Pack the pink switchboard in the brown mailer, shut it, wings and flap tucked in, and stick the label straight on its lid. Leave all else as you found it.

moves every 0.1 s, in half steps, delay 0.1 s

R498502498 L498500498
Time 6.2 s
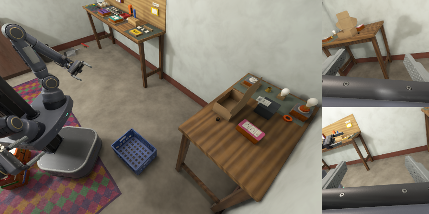C549 R349669335554507584580528447110e282608325 L365668475584507447448538423110e280598479

hold
Re489502498
Re482504493
Re480504491
Re482504493
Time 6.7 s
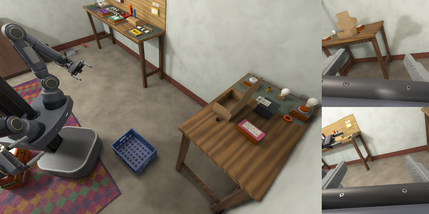C549 R349669335554507584580528447110e279609323 L365668475584507447448537423110e280598479

Re482506491
Re480506491
Re480508489
Re477510488
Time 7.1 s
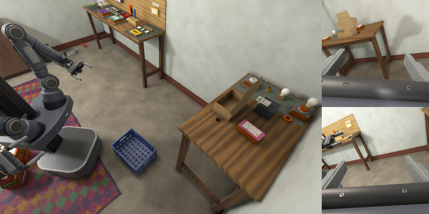C549 R349669335554507584580528447110e275611321 L365668475584507447448537423110e280598479

Re475512486
Re473514485
Re470516483
Re468520479
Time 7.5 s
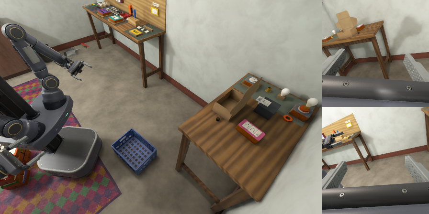C549 R349669335554507584580528447110e269614318 L365668475584507447448537423110e280598479

Re465524478
R503502495500506500500e471518487 L503506493500504502500
R517504491498518500500e487498506 L514518485500512510500
R538504485496534503500e515470536 L532536472500524520500
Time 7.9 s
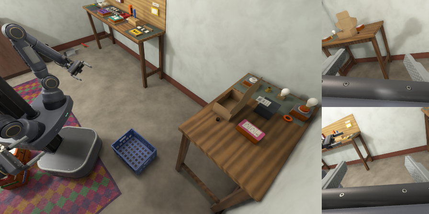C549 R350669334556507582578528444110e262617315 L366669474583508445447537424110e282599481

R563504478495552505500e536446567 L551554458501538530500
R576504470493566505500e553436588 L560564449503546538500
R581506465491572506500 L558562451509548539500
R580508461491574506500 L543550460519550537500
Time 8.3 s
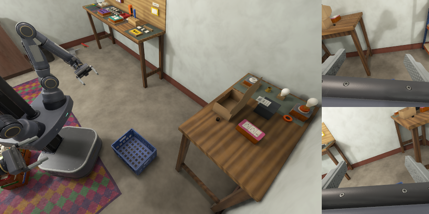C549 R363669330582513555550527418110e271605331 L377680466561526425421522443110e296603497

R576510462491574508500 L524532475534548530500
R570516473488570514500e603462652 L510518486547548524500
R560524497487554529500e594478672 L501510496552548517500
R555534523487540543500 L500508500554548517500
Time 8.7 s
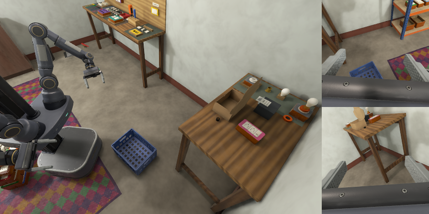C549 R379672323597523509504523403110e290598358 L382686461526555421404515478110e304605501

R545540545491524552500 L499508504552544517500
R534544555492514556500e510510600 L499506504548540516500
R529536550491510552500e518516588 L499504504537532512500
R526530544492510548500e553534614 L499502504526522508500
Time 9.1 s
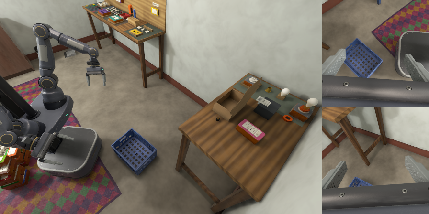C549 R388680333582557492482513403110e294599380 L382687462497580440401506512110e312607501

R522530541494510546500 L499502504519516505500
R517532538495510541500 L498502502513512504500
R511528528498508533500
R505518515500504520500
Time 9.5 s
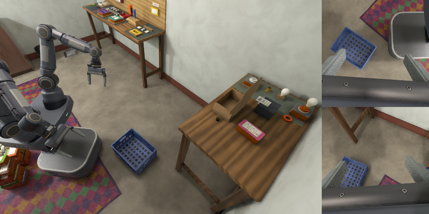C549 R394685341560578484473502404110e308610402 L383687463489587451403500523110e315607500

hold
hold
L497500496
hold
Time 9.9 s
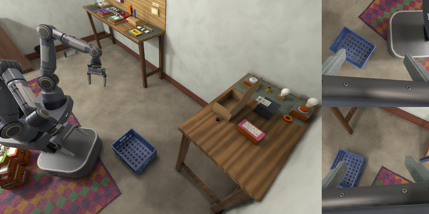C549 R394687343555582484472500404110e310612404 L383687463489586451403500523110e315607500

hold
R495502497
L495502497
R495502497
hold
